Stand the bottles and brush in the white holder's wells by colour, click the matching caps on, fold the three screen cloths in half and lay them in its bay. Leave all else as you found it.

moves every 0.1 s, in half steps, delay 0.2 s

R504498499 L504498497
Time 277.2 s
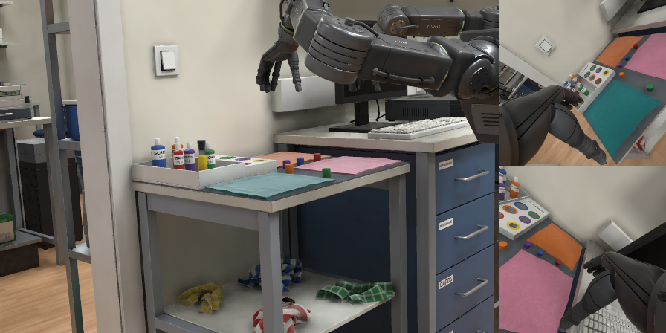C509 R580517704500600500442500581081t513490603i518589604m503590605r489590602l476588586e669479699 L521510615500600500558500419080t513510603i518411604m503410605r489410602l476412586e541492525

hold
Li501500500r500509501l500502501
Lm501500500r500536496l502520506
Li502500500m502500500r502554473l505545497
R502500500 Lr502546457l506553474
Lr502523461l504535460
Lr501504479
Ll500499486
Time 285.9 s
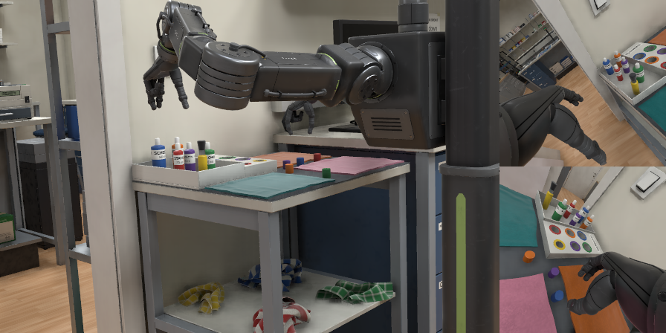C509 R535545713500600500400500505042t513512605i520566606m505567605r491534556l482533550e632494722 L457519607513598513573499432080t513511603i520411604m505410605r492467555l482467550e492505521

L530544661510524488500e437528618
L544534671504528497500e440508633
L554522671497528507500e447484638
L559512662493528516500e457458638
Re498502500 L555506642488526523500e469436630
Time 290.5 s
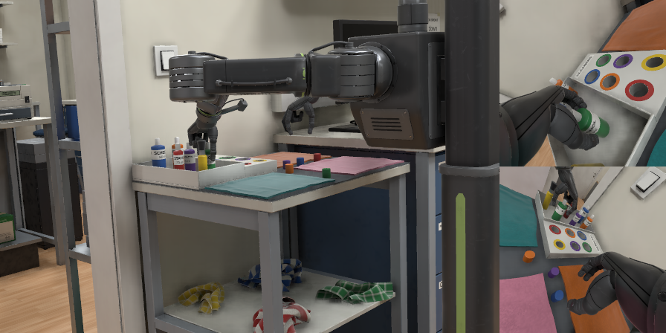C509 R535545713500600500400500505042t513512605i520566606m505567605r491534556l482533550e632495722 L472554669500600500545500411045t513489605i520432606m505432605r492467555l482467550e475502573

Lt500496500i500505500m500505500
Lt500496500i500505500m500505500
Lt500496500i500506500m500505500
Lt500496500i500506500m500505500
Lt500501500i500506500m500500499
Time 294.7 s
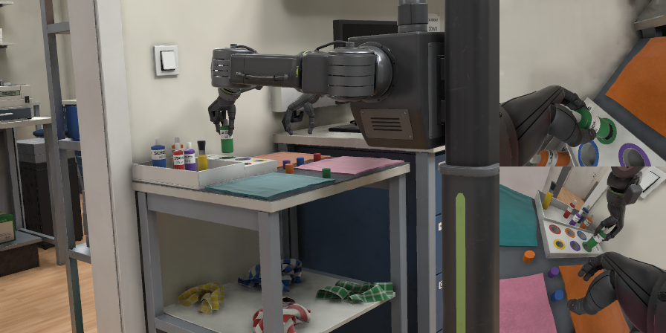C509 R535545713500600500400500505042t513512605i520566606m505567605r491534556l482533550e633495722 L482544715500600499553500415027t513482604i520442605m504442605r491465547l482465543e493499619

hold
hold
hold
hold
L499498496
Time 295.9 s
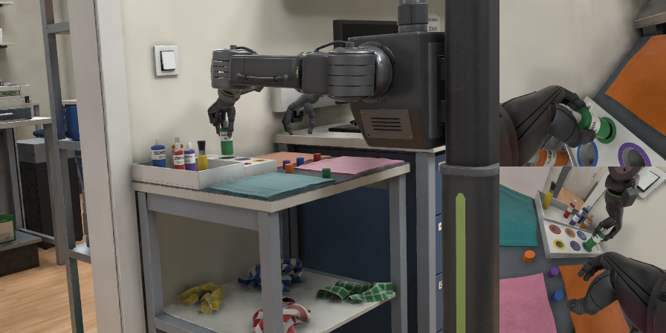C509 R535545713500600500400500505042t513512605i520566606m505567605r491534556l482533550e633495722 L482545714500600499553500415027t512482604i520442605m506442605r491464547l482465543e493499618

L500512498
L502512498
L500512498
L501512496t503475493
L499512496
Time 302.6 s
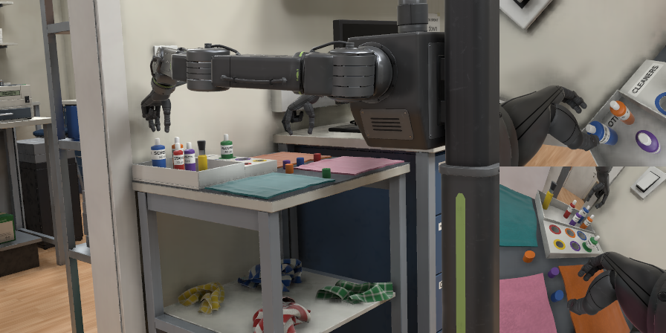C509 R535545713500600500400500505042t513512605i520566606m505567605r491534556l482533550e633495722 L438538687500600500560500420048t513491605i520430605m505430605r492466555l482467550e481500598

L499552496
L502544498
L502532498
L502522498
hold
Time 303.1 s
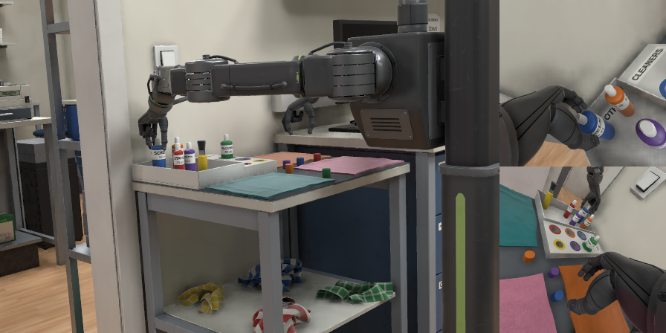C509 R535545713500600500400500505042t513512605i520566606m505567605r491534556l482533550e633495722 L437550686500600500560500420048t513491605i520430605m505430605r492466555l482467550e480505598

hold
hold
Lt500498500i500502500m500503500
Lt500496500i500505500m500505500
Lm500505500
Lt500495500i500505500m500505500
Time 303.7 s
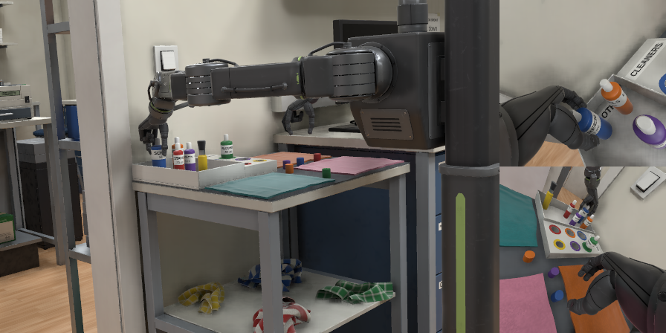C509 R535545713500600500400500505042t513512605i520566606m505567605r491534556l482533550e633495722 L436552686500600500560500420047t513491605i520431605m505431605r492466555l482467550e480506598

Lt500496500i500505500m500505500
Lt500496500i500505500m500505500
Lt500496500i500506500m500505500
Lt500500499i500506500m500500499
Lt500496499i500502499m500502499
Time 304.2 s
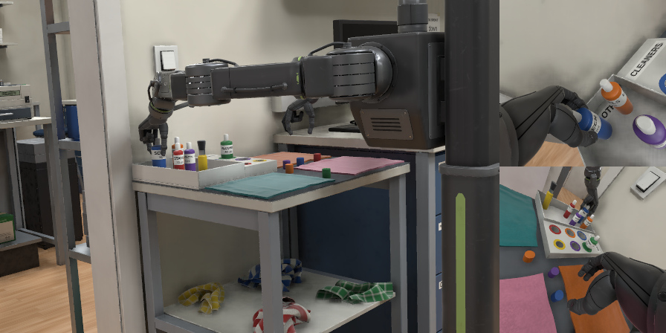C509 R535545713500600500400500505042t513512605i520566606m505567605r491534556l482533550e633495722 L436552686500600500560500420034t513486605i520439606m505438606r492466555l482467550e480506598

Lt501486497i499505498m500506498r500500499l500500499
Lt502476494i499509497m500510497r500500497l501500498
Lt502475493i499511497m500511496
Li499512497m500512496l501500498
Lt502477494r500500498l500500498
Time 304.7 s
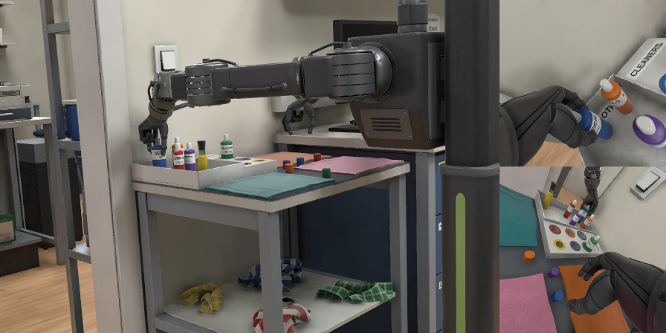C509 R535545713500600500400500505042t513512605i520566606m505567605r491534556l482533550e633495722 L436552686500600500560500420031t513484604i520440605m505440605r492466554l482467548e480506598

Lr500500498
Lr500500498l500500498
hold
Lr500500498l500499498
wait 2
Lr500499498l500499499
L504498499
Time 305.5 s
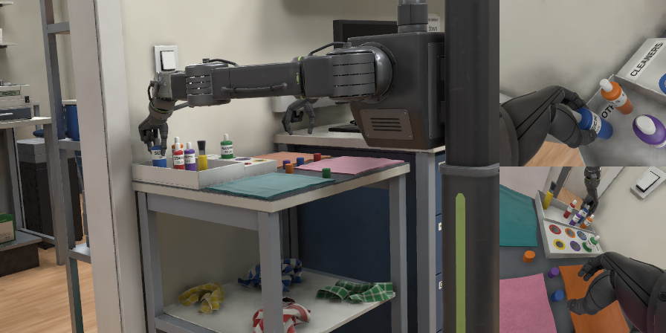C509 R535545713500600500400500505042t513512605i520566606m505567605r491534556l482533550e633495722 L436552686500600500560500420031t513484604i521441605m505440605r492466549l482466544e480506598

hold
hold
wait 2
L502490498r500499499l500500499
L502482498
L502466498
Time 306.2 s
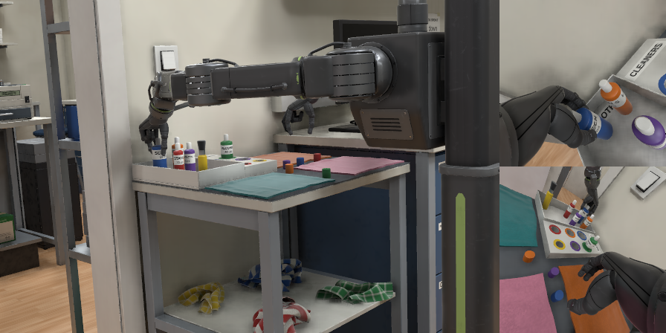C509 R535545713500600500400500505042t513512605i520566606m505567605r491534556l482533550e633495722 L437552686500600500560500420031t513484604i521441605m505440605r492465548l482465543e480506598

L502452498
L503432495
L503420495e503462506
L503412495e506454509
L504408499
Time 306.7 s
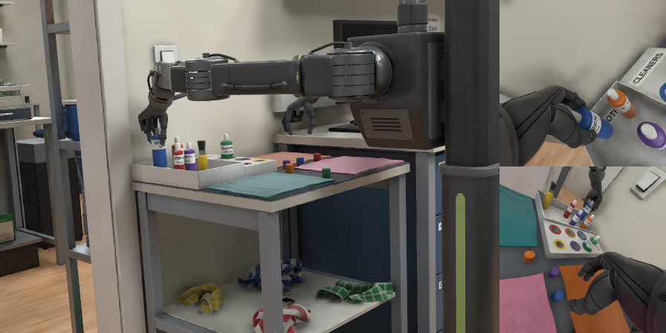C509 R535545713500600500400500505042t513512605i520566606m505567605r491534556l482533550e633495722 L437542686500600500560500420031t513484604i521441605m505440605r492465547l481465542e480501598

L508408500
L518414507
L539436515
L560460525500502500500
L575480533
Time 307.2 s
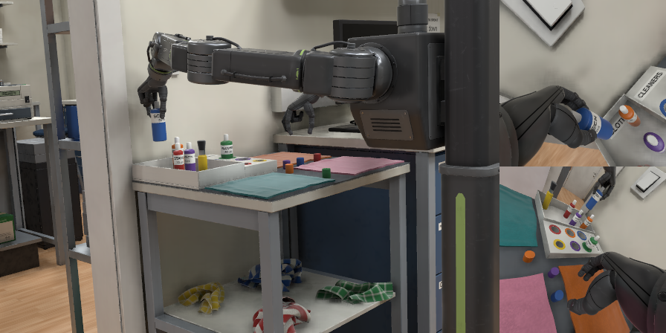C509 R535545713500600500400500505042t513512605i520566606m505567605r491534556l482533550e633495722 L439524687500600500560500420031t513484604i521441605m505440605r492465547l481465542e482493600

L582492535
L584498537500502500500
L584498537e513492526
L582498537500504500500e516490530
L582500535e517488527
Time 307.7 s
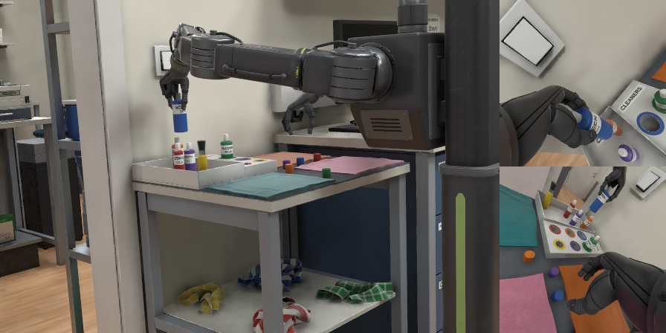C509 R535545713500600500400500505042t513512605i520566606m505567605r491534556l482533550e633495722 L455522695499600500559500419031t513484604i521441605m505440605r492465547l481465542e484491603

L578512534
L569528530500502498500t503476494m499512496r499499500
L546550520
L526564509
L510568500
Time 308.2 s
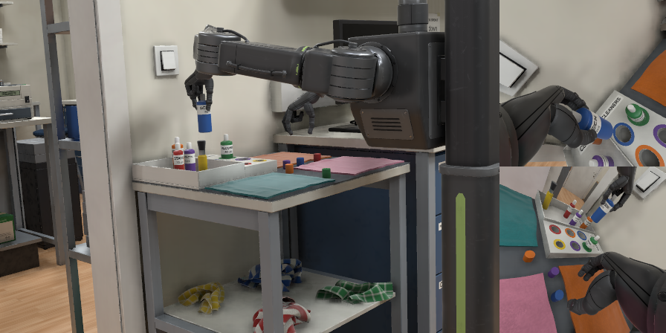C509 R535545713500600500400500505042t513512605i520566606m505567605r491534556l482533550e633495722 L470526702500600500558500418030t514483604i521441605m505440605r491464547l481465542e486490608

L504564497
L501552496502500500500
L500542498
L500530498
L502522498
